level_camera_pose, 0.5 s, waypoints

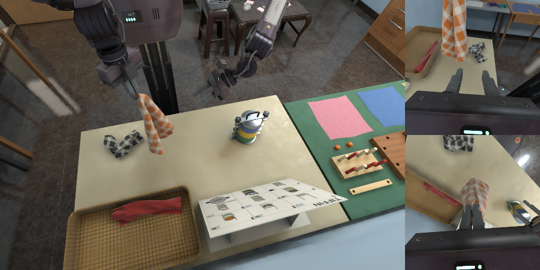R -200 437 398, 11 99 -8, 56 0 83, 3. L -16 563 496, -83 50 -24, -28 0 96, 40. Base. Camera 844, 1 86 51, 100 -1 0
R450609350511599492556500583003 L496641374417550476472500596040 B500500500

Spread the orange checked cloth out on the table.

R449609350510599491573499569000
